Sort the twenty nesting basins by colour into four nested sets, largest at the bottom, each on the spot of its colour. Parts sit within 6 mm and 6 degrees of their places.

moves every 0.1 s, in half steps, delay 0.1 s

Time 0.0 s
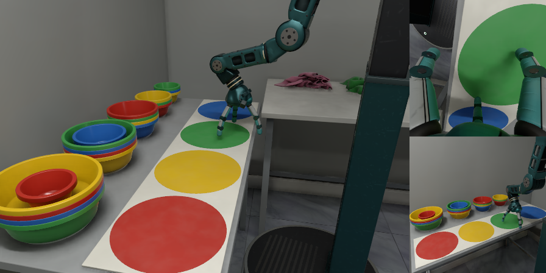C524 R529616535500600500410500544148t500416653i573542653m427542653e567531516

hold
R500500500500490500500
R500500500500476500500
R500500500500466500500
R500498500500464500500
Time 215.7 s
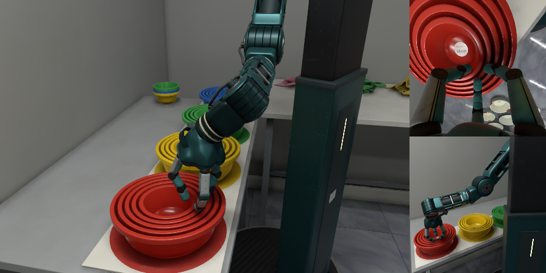C524 R493599397489599503595511471028t500477653i519511652m481511652e534529452

R493476550500514500500
R488478576500520500500
R485482596500526500500
R485488606502528498500
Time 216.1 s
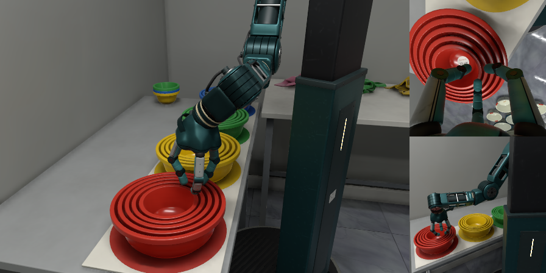C524 R491594412490599504590511457029t500477653i520512653m480511652e535540465

R485494606502526498500
R485496608502526500500
R485498608502526500500
R483498607500524500500
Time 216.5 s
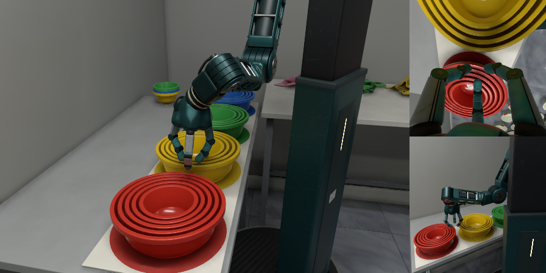C524 R488593436491599506580510440029t500477653i520512653m480511652e536548481

R483498607500520500500
R485500608502520500500
R485500608502520500500
R485500604502518500500
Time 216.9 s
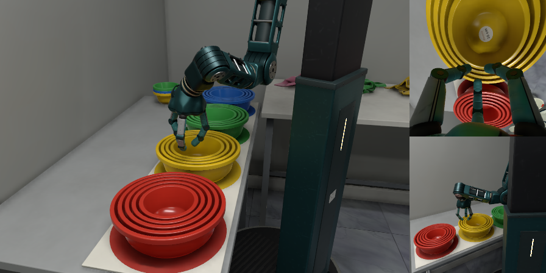C524 R484593457493600507571510430029t500477653i520512653m480511652e538551492

R485500604502518500500
R483500607502516500500
R483500607502512500500t500499500
R485500606502508500500
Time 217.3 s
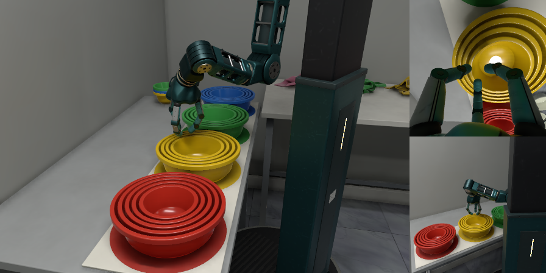C524 R480593483494600508561509421029t500477652i520512653m480511652e544554505

R485500606500508502500
R485502606500506502500
R483500607502504500500
R483500607
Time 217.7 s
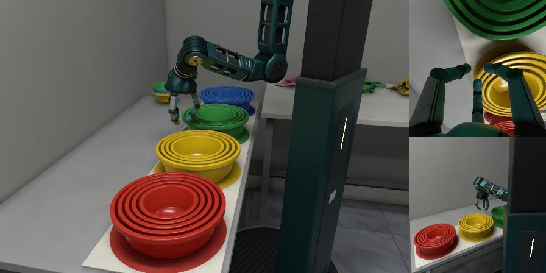C524 R477593507495600507557509418030t500476653i520512653m480511652e550554510

R483500607502504502500
R483500607
R483500607502502502500
R483500607502502500500
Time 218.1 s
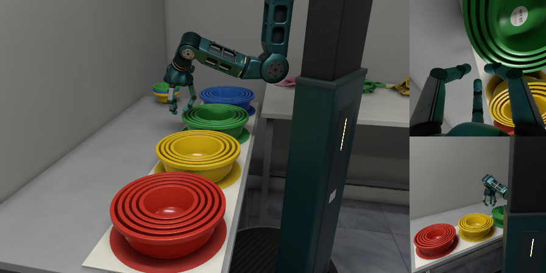C524 R474593531495600507555509417030t500476653i520512653m480511652e550554510

R481500607502502500500
R481500609502504500500
R481500607
R481498607502502502500
